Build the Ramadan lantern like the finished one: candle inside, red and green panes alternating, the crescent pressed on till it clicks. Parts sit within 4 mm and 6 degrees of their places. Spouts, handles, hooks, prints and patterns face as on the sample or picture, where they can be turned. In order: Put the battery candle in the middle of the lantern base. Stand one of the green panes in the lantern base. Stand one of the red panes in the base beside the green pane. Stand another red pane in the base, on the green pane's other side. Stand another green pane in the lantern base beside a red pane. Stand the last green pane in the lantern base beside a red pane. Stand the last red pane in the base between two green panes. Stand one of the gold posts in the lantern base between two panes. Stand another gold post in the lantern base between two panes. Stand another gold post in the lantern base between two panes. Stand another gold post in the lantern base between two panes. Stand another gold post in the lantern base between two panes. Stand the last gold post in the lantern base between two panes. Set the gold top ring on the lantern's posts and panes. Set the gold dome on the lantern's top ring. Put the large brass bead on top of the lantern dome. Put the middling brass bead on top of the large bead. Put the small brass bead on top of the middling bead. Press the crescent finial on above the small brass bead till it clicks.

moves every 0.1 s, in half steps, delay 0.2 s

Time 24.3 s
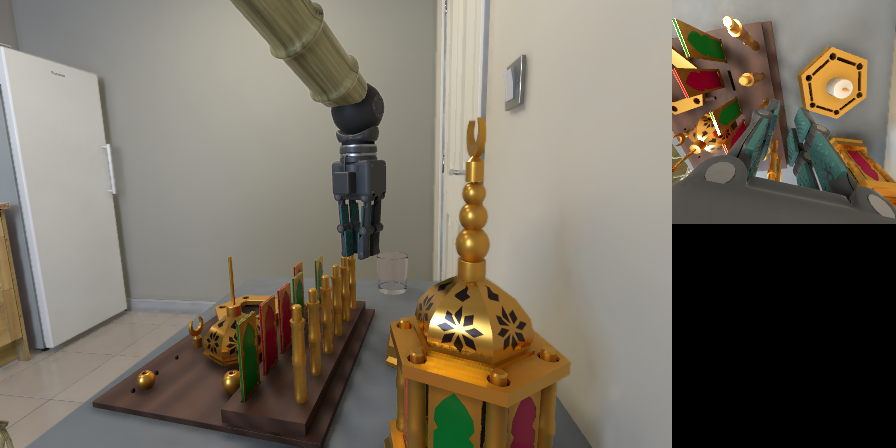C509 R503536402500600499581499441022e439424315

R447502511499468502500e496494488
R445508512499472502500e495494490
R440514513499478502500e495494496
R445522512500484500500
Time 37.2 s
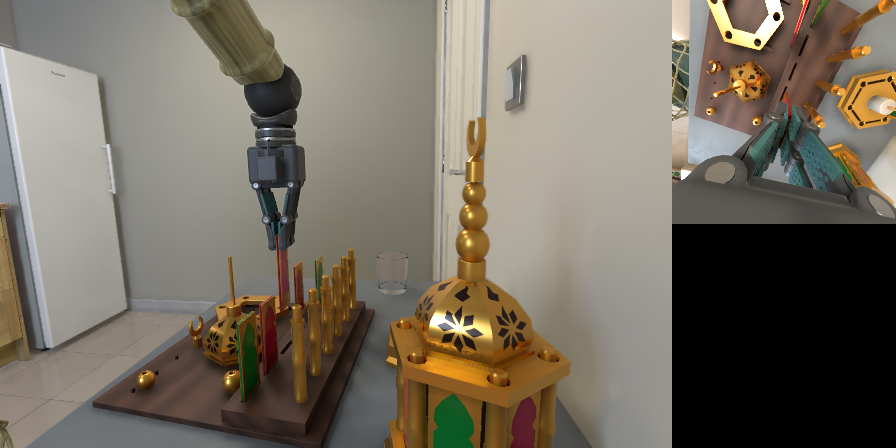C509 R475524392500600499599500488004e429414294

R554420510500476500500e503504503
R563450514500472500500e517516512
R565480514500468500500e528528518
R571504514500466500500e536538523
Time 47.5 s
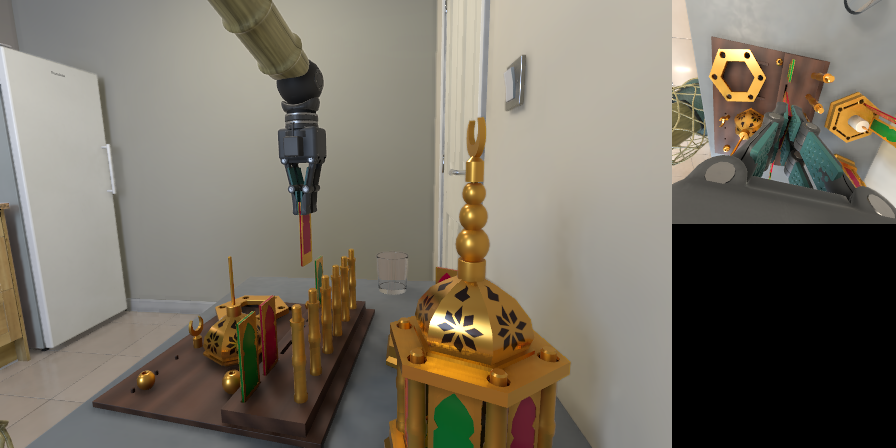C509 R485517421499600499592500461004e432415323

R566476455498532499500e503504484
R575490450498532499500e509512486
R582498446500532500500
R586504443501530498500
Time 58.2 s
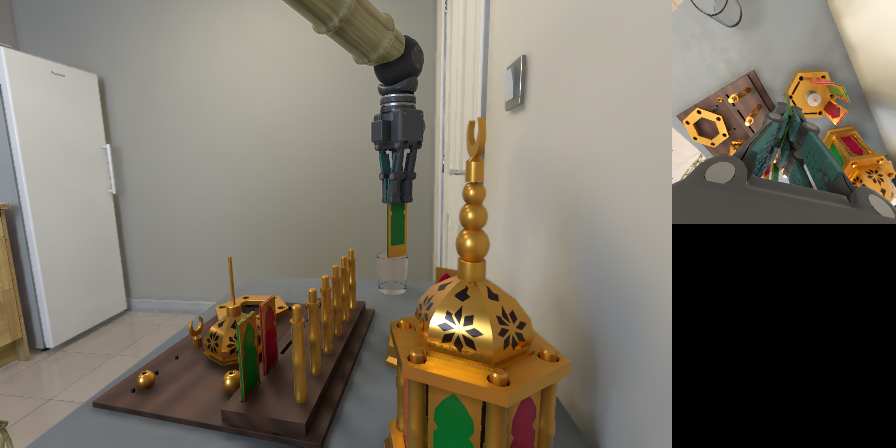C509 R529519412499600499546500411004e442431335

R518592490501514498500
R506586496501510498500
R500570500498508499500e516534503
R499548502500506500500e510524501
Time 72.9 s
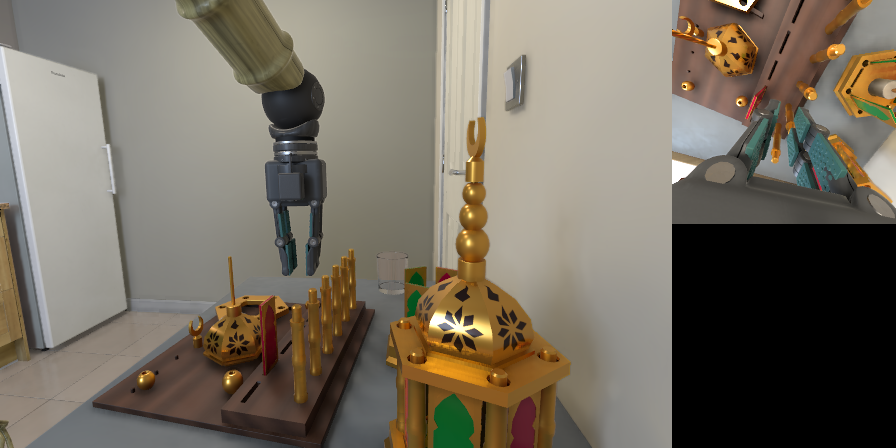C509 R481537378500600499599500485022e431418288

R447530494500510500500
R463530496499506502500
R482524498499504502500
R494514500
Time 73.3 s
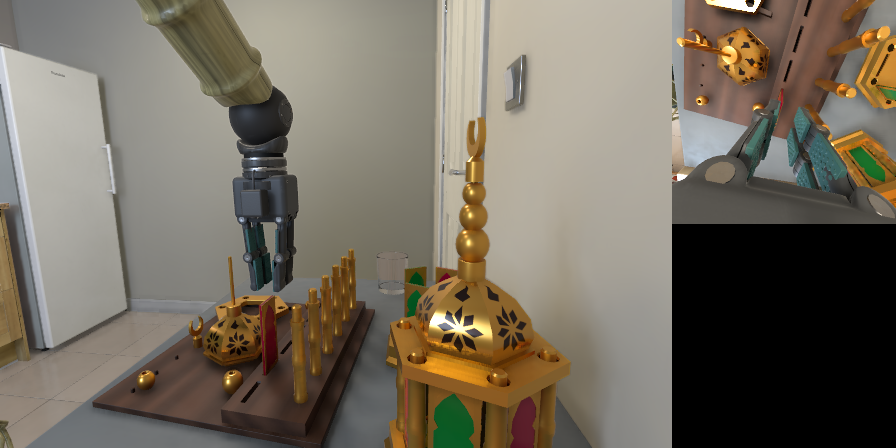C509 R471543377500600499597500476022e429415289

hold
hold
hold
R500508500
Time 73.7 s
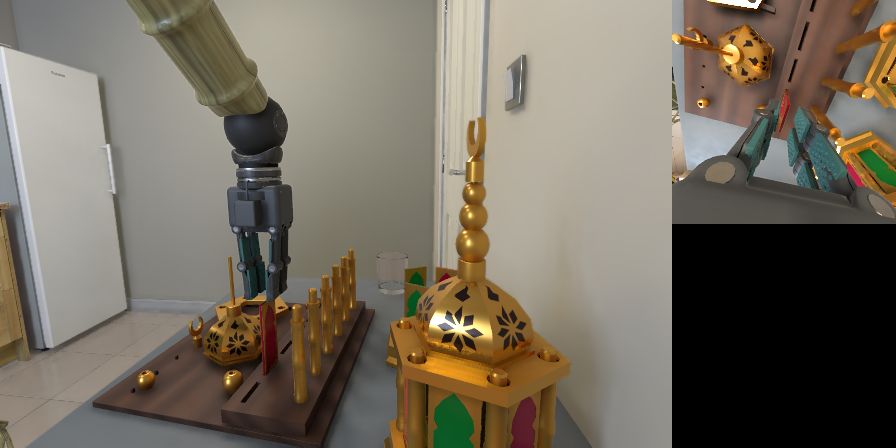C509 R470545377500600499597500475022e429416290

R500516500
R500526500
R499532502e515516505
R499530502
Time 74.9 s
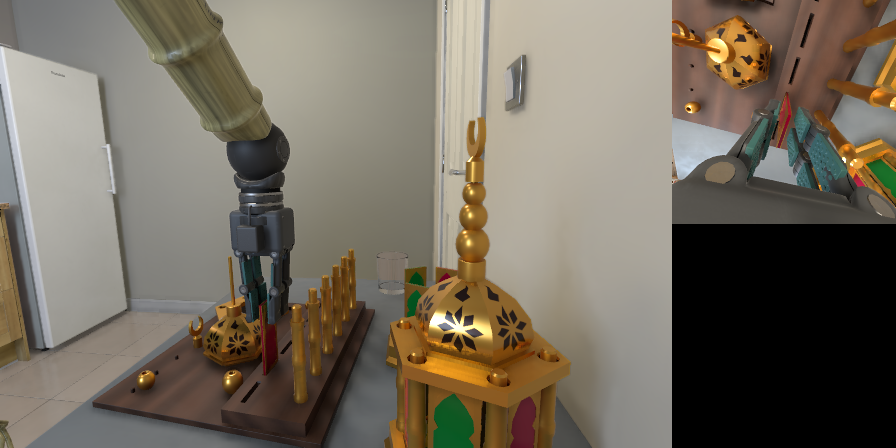C509 R470554377499600500597501475022e433420292

hold
hold
hold
hold
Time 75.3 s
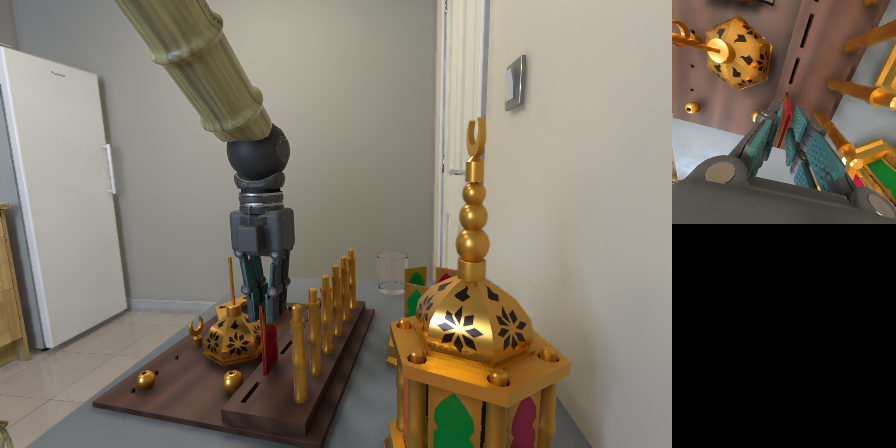C509 R470554377499600500597501475004e433420292

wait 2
R499480502
R499460502
R497440501
R498426499e471474475
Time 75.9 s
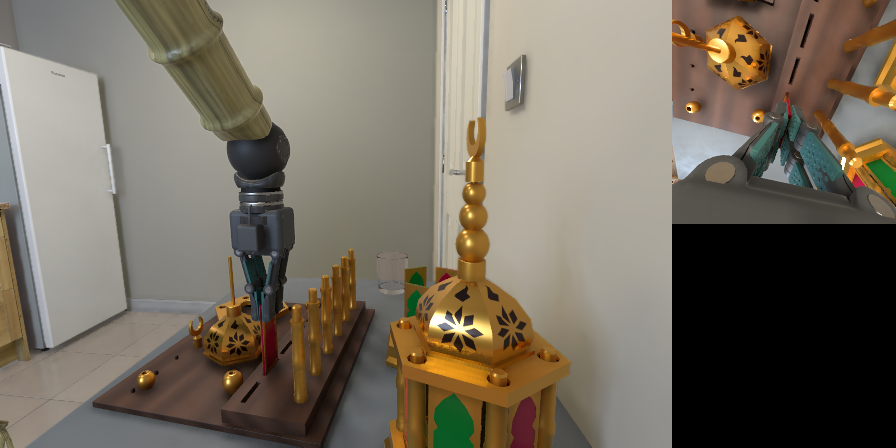C509 R471551377499600500597501475004e431418291

R500408500e466472469
R502396501500498500500e464470470
R505392504e464470477
R516396510e473476486
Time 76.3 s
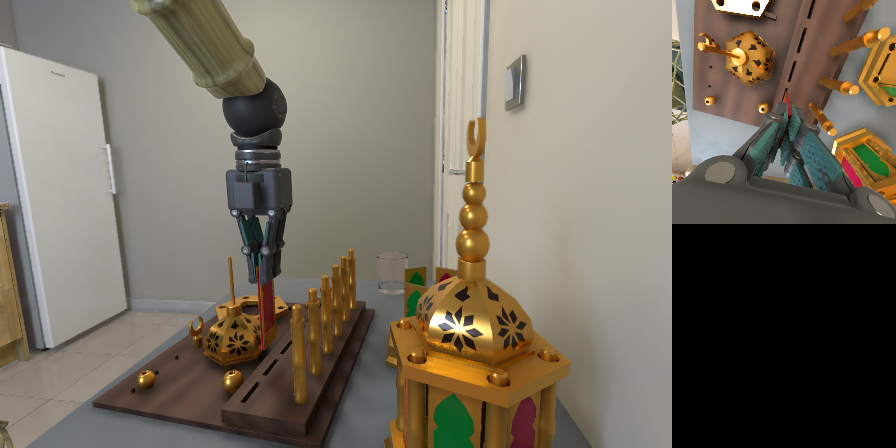C509 R471533377499600500597500475004e424411284

R543414517498498499500e493490508
R571440527e515504529
R591474536500496500500
R598498541500496500500
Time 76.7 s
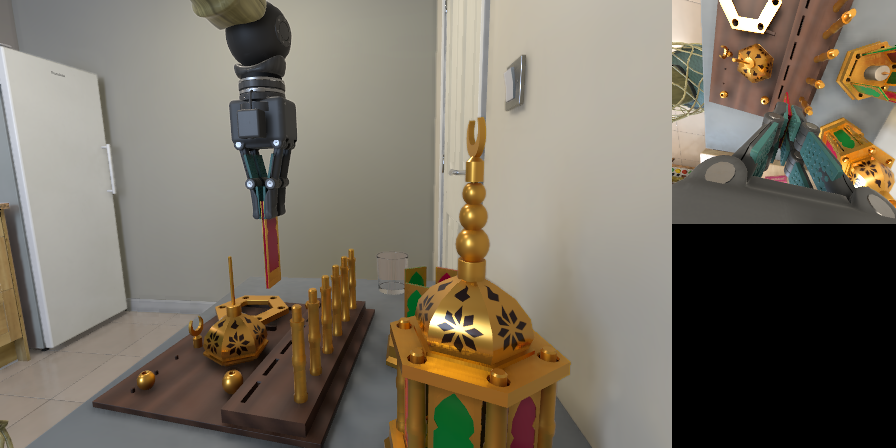C509 R477512379500600499597500477004e422409285

R600512541
R600516541501498498500e550544562
R603518540501496498500e551552560
R599526537e550554564
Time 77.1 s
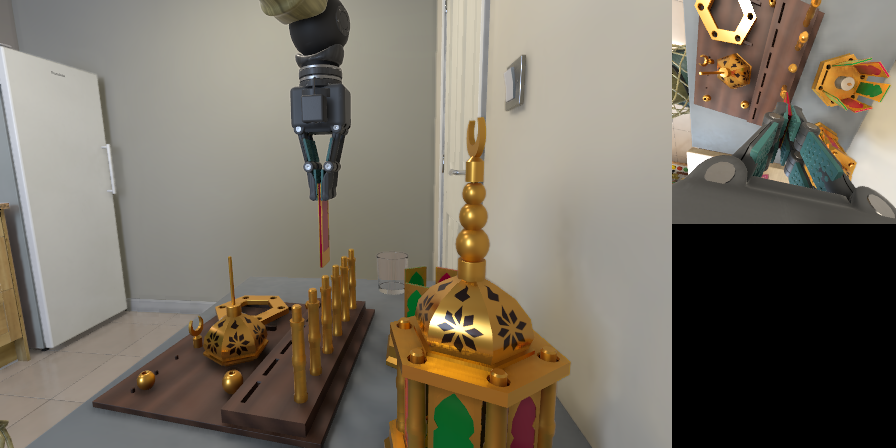C509 R498511388498600499598501479004e432417299

R589546535501498496500e546556563
R574566532499498496500e544562556
R550586520499498497500
R528600510501498498500
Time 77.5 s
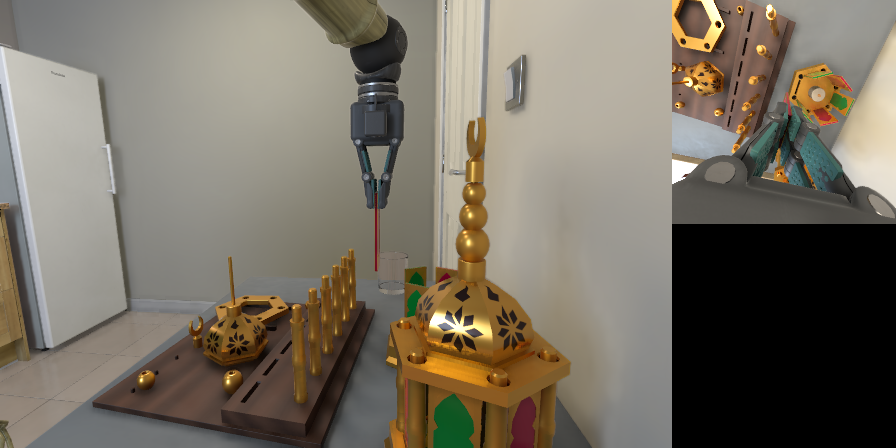C509 R519519396499600499598501481004e443430312

R511594504
R502578501
R497556501
R497536501
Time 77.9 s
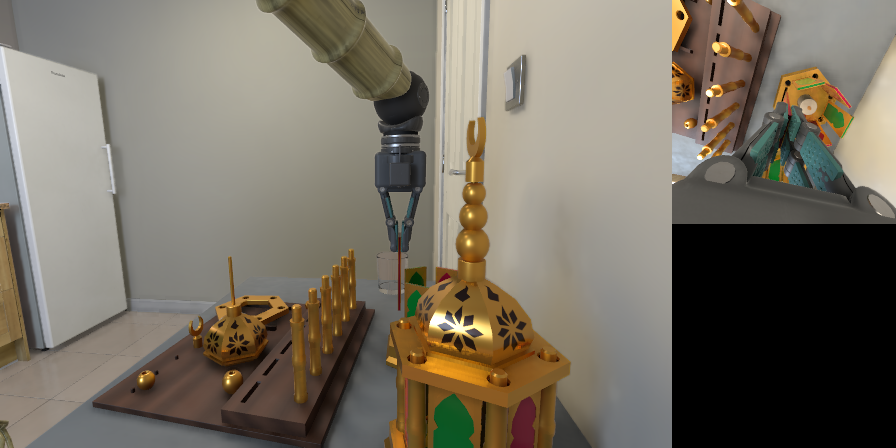C509 R524538398499600499598501482004e448439317

R498518499
hold
hold
hold
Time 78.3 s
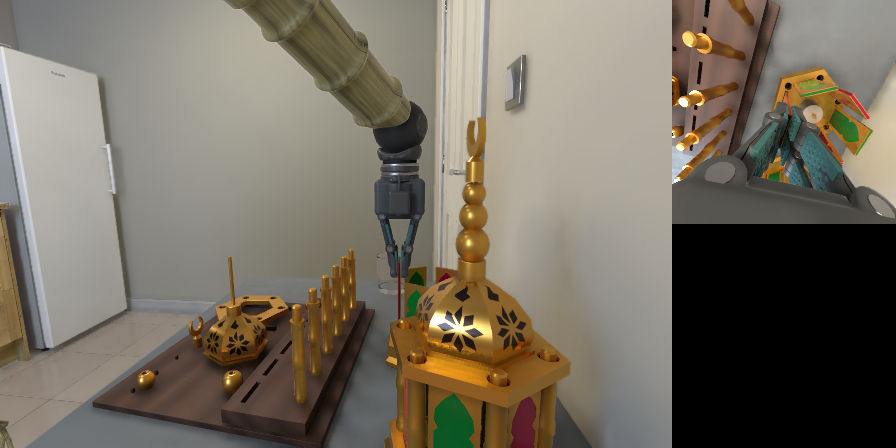C509 R524545398499600500598501482004e449441317

hold
R500504500
R500510500e506510496
R500516500
R500522500
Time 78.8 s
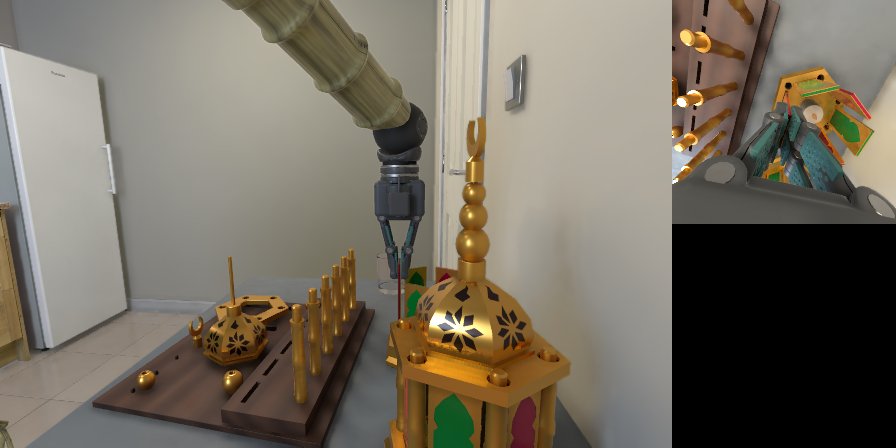C509 R524546398499600499598500482004e449442317

R497526501
R499524502
R499514502
hold
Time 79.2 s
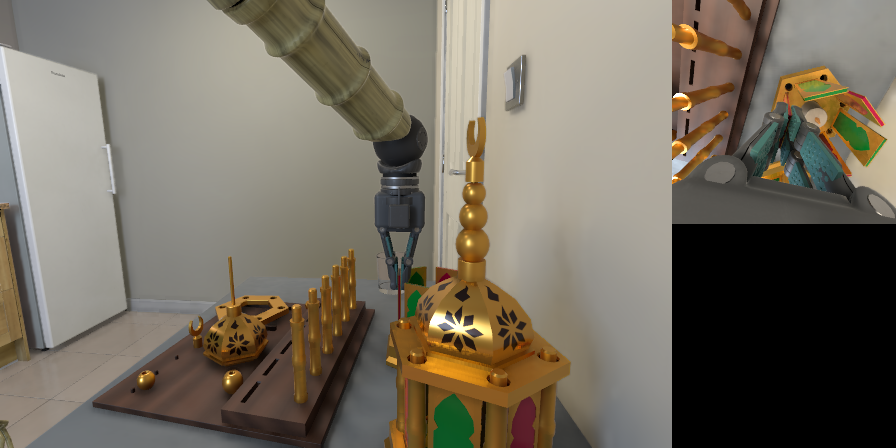C509 R524552398499600499598500482004e450444318

hold
R500500500500500500510
R500500500500500500504
hold
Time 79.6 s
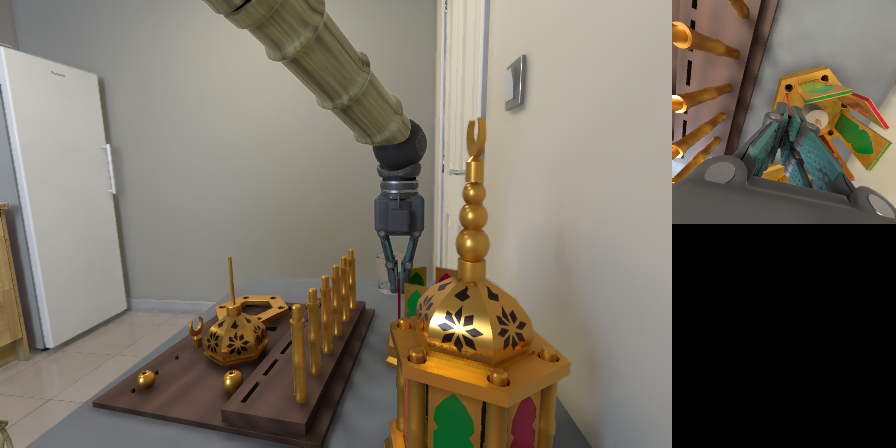C509 R524552398500600499598500482004e450444318

hold
hold
hold
hold
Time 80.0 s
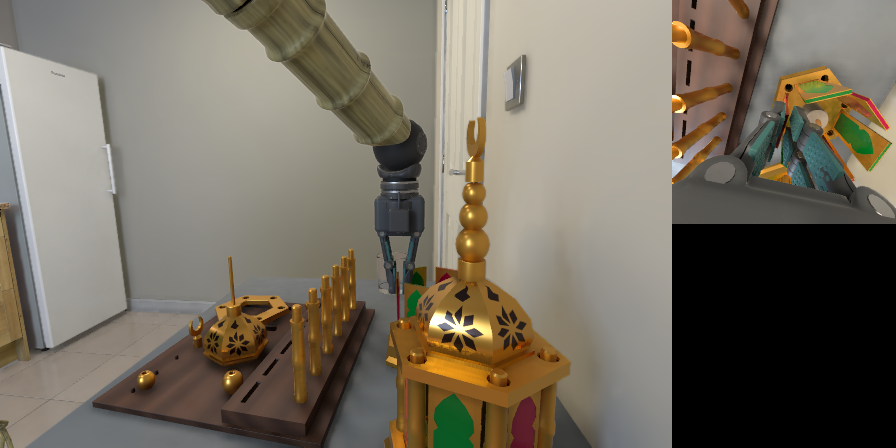C509 R524552398500600499598500482010e450444318

hold
hold
R500484500500500500504
R497464501
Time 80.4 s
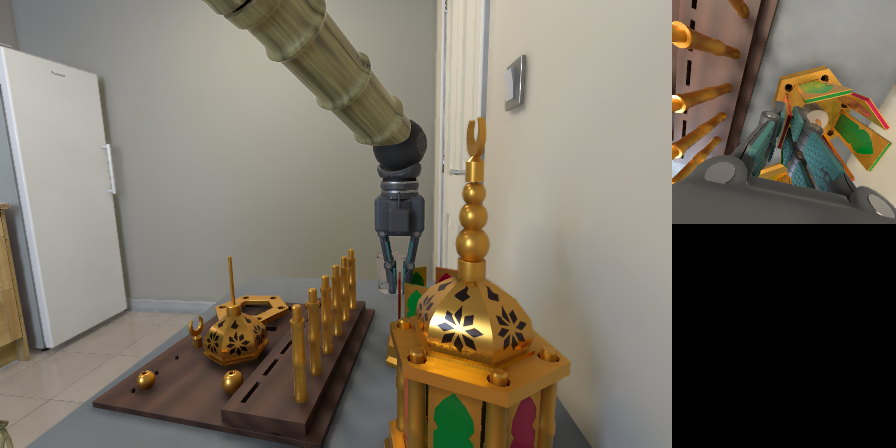C509 R524552398500600499598500482010e450444318

R490444505
R476436508e482464490
R450444514e477458486
R429464522500498500500e474454491
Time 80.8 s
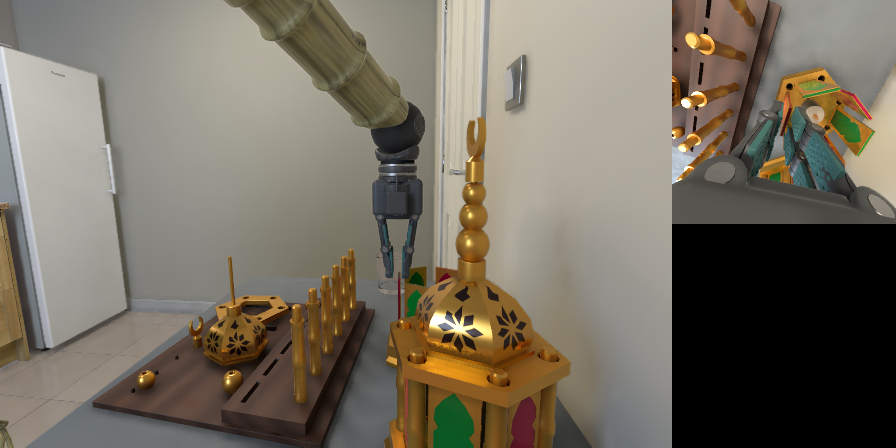C509 R522541399500600500598500482014e448438316

R419480527e476458496
R421492527499500502512e479464499
R433502521499500502500e486476504
R448510516e490484505
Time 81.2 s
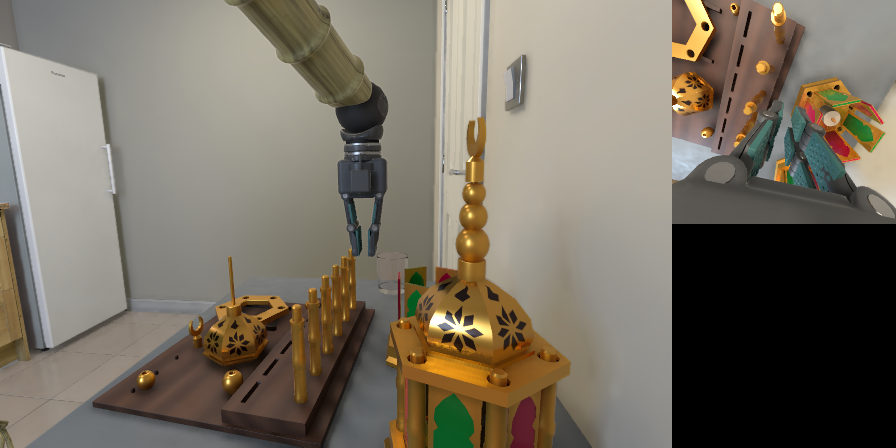C509 R505536404500600499598500483015e442428315

R466516512e496496505
R483516507e501502503
R493512502
hold
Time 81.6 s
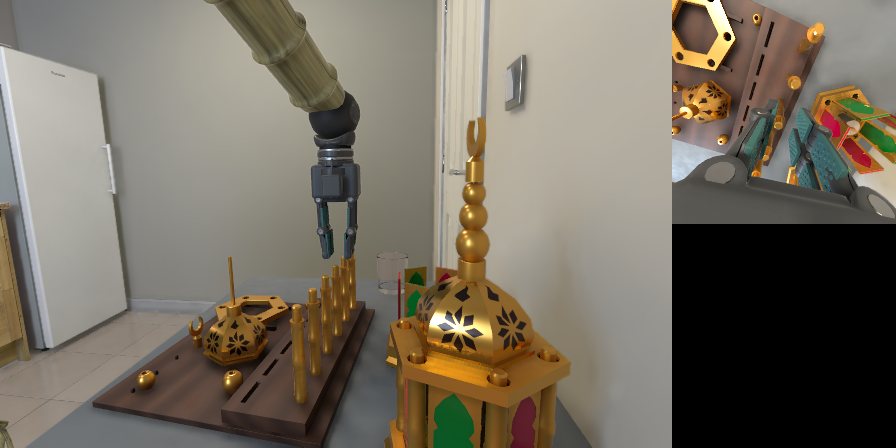C509 R497539406500600499598500483026e441427316

hold
hold
hold
hold
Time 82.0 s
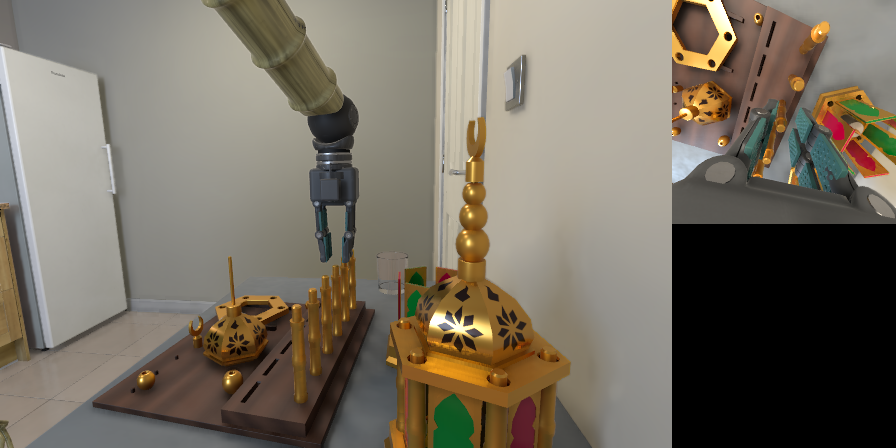C509 R497540406500600499598500483026e441427316

R500506500
R499512502
R499520502
R500524500
R500522500
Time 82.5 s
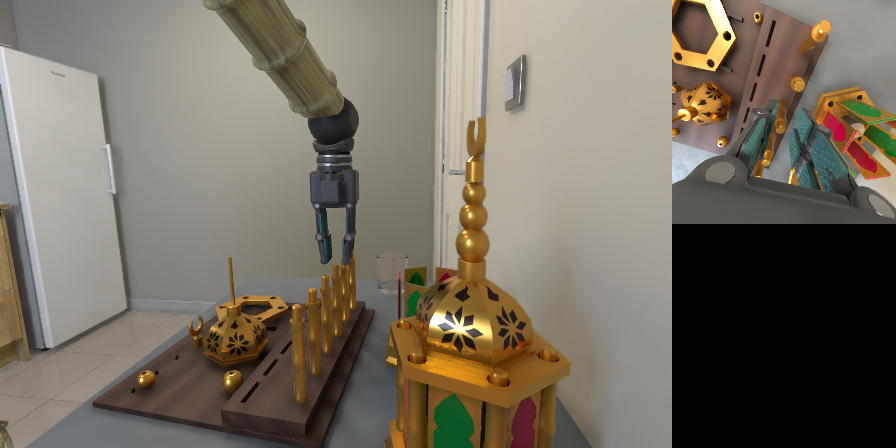C509 R497541406499600499598500483026e442428317

R500516500
R500510500
hold
hold
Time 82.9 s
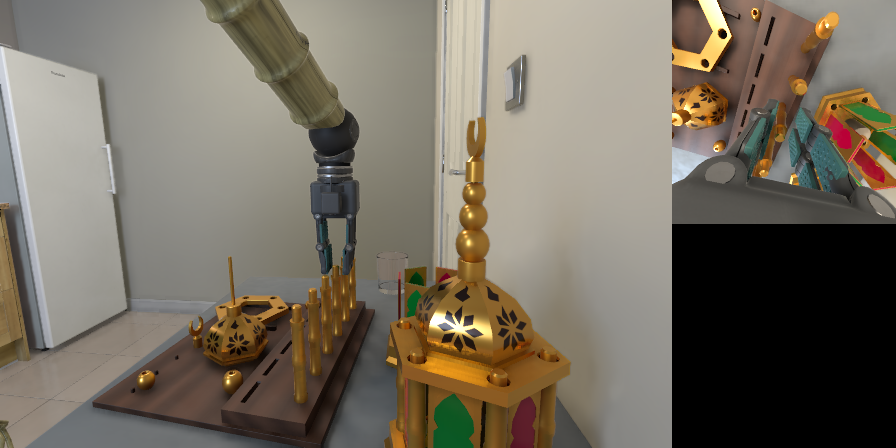C509 R497546406499600499598500483026e443429318

R498498499500500500482
hold
hold
hold
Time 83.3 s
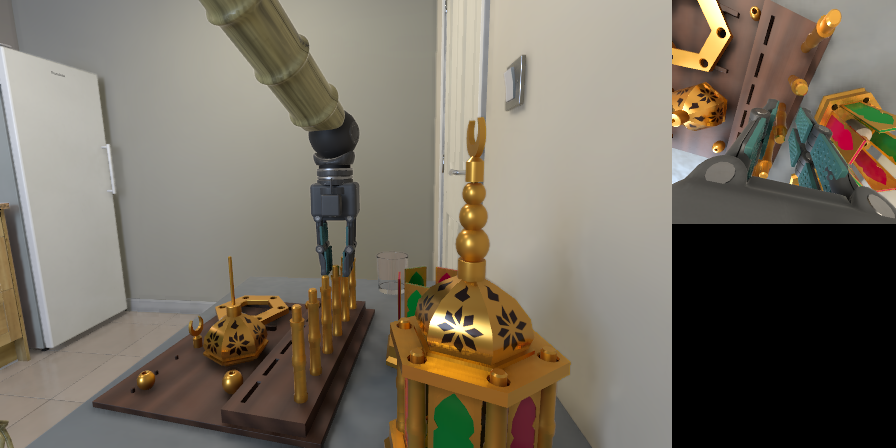C509 R497546406499600499598501483023e443429317

hold
hold
R500480500
R502460501
R502436501e486478487
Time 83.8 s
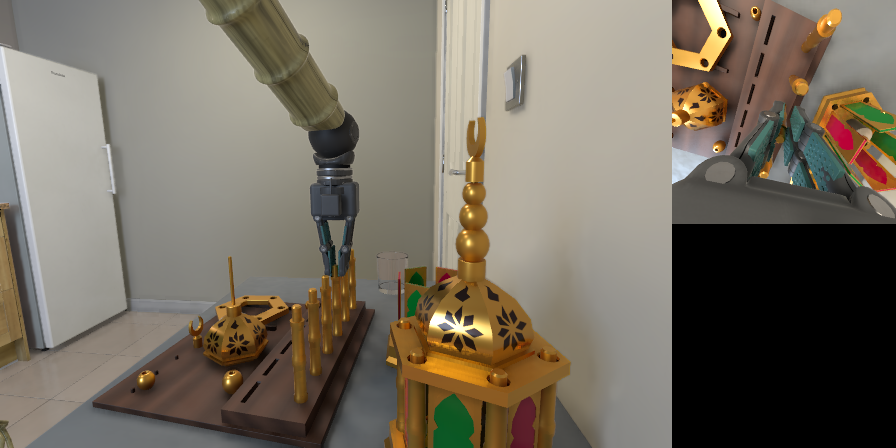C509 R497546406499600499598501483012e442428317

R504422501e484476484
R517408500e483474488
R534402501e485478495
R553406500e492490504
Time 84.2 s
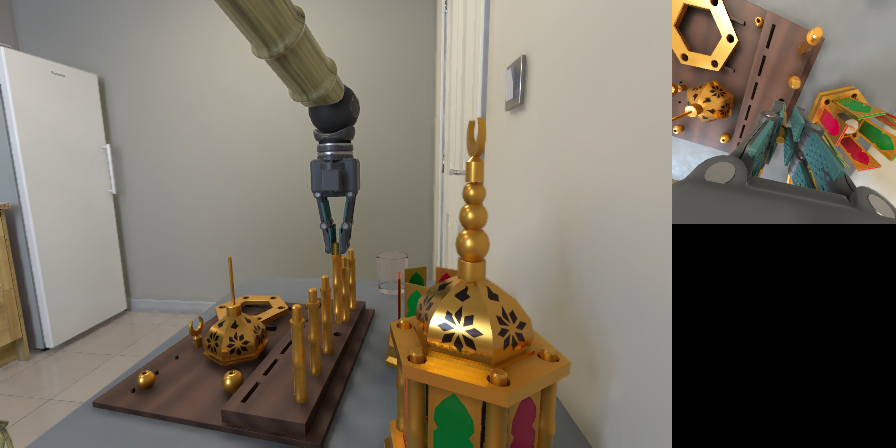C509 R498531406499600499598500483012e439423314

R570420499e503504516
R587440499e514520528
R600458499e523534538
R607474497e528546546
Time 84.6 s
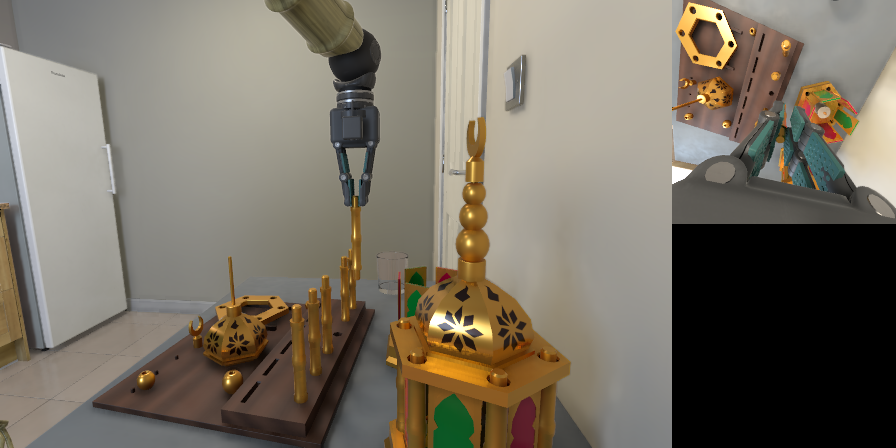C509 R511511406499600499598501483012e439424317

R609484498e531556555
R609492498e533568564
R606500499e531576574
R594510499e529580576
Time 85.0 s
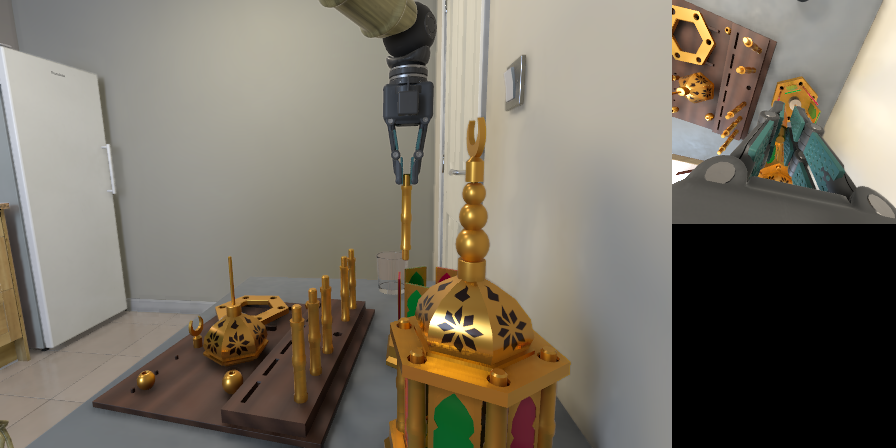C509 R535506405498600500598502483012e446437329

R577518499e520580569
R547524499
R523526500
R508516501
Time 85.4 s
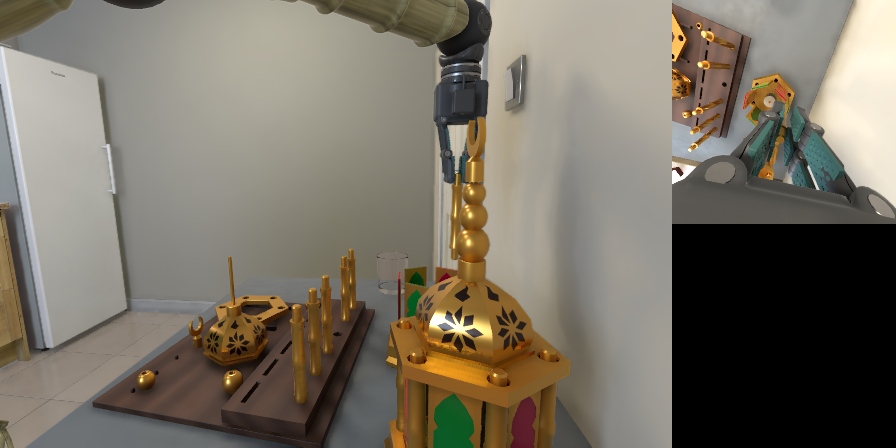C509 R553508405498600500598502482012e451453344

hold
hold
hold
R499506497
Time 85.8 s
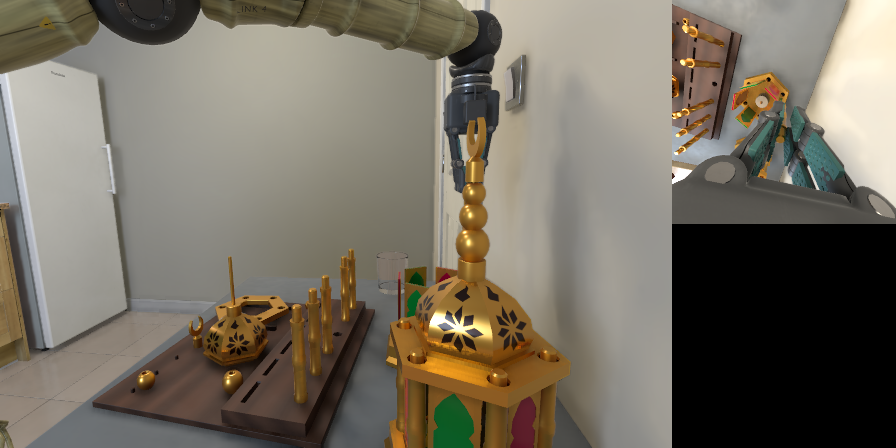C509 R555511405499600499598501482012e452455345

R499516497
R500532500
R499546502
R499560502
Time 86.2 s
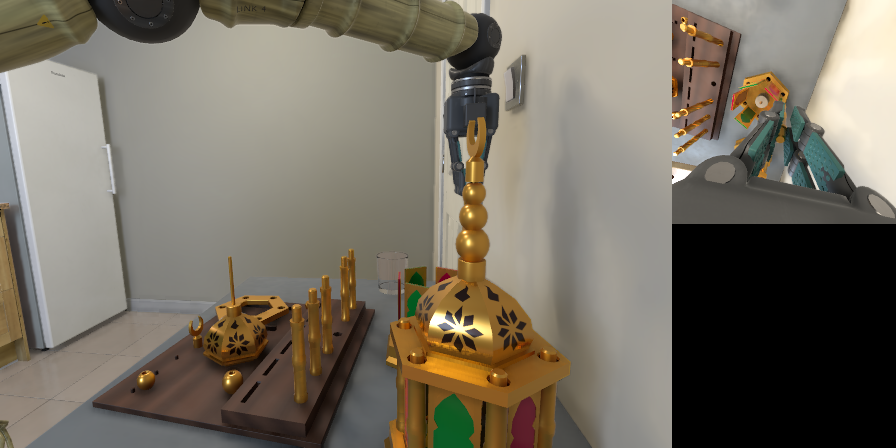C509 R555513404499600499598501482012e452455344

R500566500
R500570500
R500568500
R498558499
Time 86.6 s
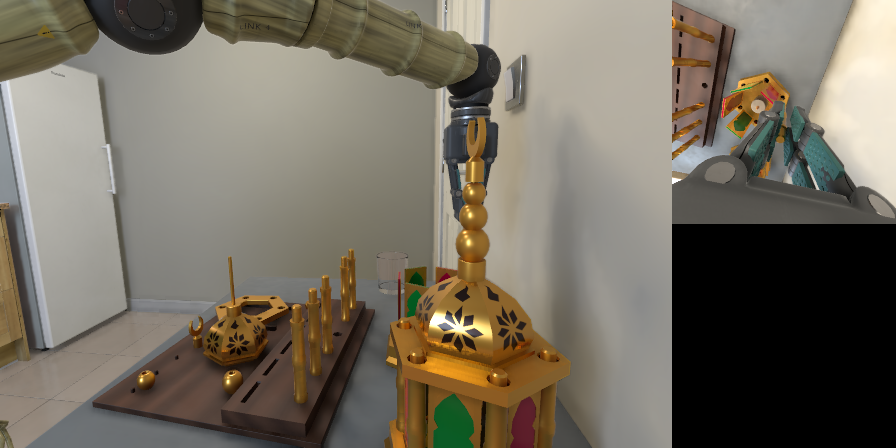C509 R555527405499600499598501483012e454460342

R498542499
R498530499
R499526502e503516492
R499524502
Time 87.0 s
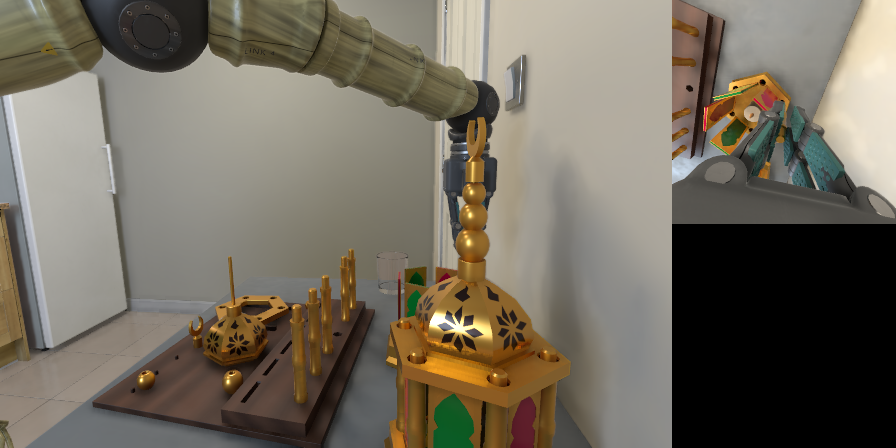C509 R555539404499600499598501482012e455463341

R500522500
R500512500
hold
hold
